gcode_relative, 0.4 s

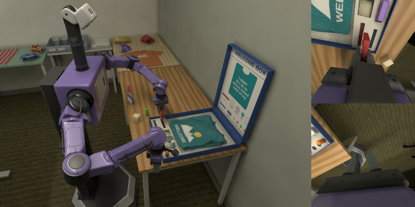R 431 -334 203, 0 0 -100, -10 -99 0, 30. L 461 192 135, -1 1 -100, -97 -25 0, 18. Base. Camera 428 -966 1056, 0 80 -59, 100 0 0

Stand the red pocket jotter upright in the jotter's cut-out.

T2 G91 G1 X11.2 Y-9.2 Z-30.2 A-0.1 B-0.2 C-0.3 S15.2
